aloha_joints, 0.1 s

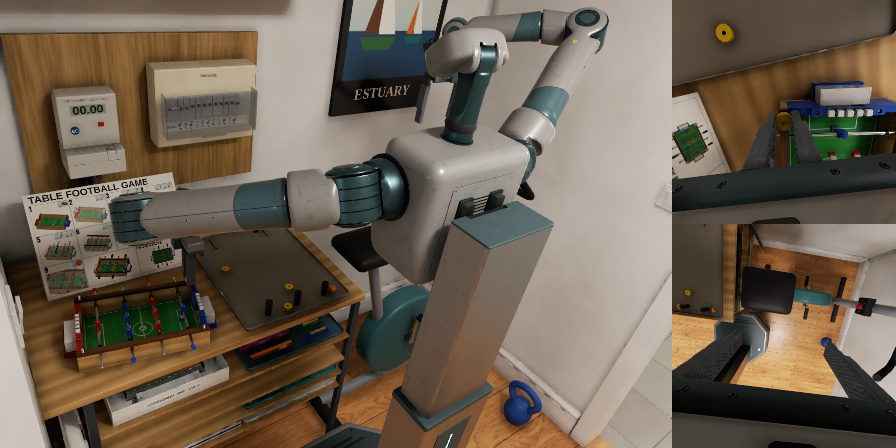R joints -15 130 22 117 127 -75 35, 462 -387 1376, 0 0 -100, 0 -100 0, 128. L joints 66 55 -95 95 73 -67 130, 559 383 919, 0 0 -100, -100 7 0, 23. Torso joints 917. Base. Camera -569 806 1903, 65 -54 -53, -57 -81 14
[1.147, 0.968, -1.654, 1.666, 1.272, -1.172, 2.275, 0.18, -0.257, 2.277, 0.380, 2.043, 2.209, -1.314, 0.617, 1.00, 0.917, 0.000, 0.000, 0.000]

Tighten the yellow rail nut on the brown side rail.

[1.147, 0.969, -1.655, 1.667, 1.273, -1.172, 2.257, 0.00, -0.256, 2.277, 0.380, 2.043, 2.209, -1.314, 0.617, 1.00, 0.917, 0.000, 0.000, 0.000]
